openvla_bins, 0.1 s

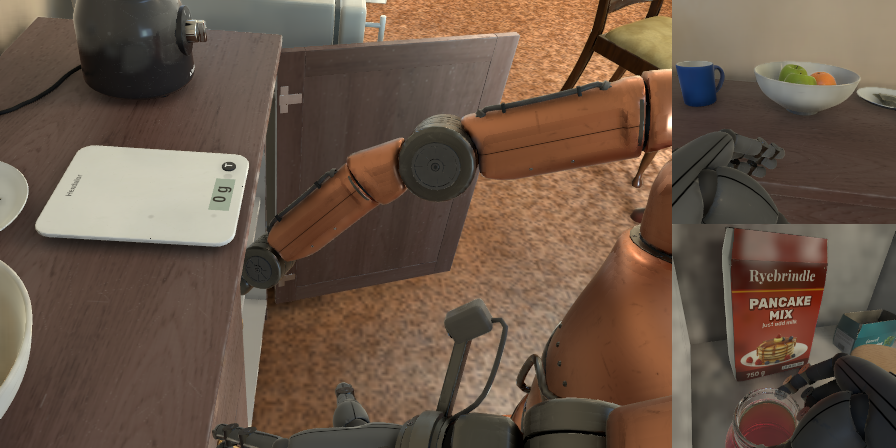R -280 152 928, -54 83 14, -68 -52 51, 30, tips 13 10 105, 16 67 106, 5 36 57, -8 33 52. L -37 146 441, -41 -3 91, 89 -24 39, 81, tips 13 10 103, 18 -89 104, 3 -89 105, -11 -90 102. Camera 845, 7 -74 -67

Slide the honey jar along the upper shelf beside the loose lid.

128 128 128 128 128 128 46 128 128 128 128 128 128 128 128 127 128 128 127 128 128 128 128 128 128 255 128 128 128 128 128 128 128 128 128 128 128 128
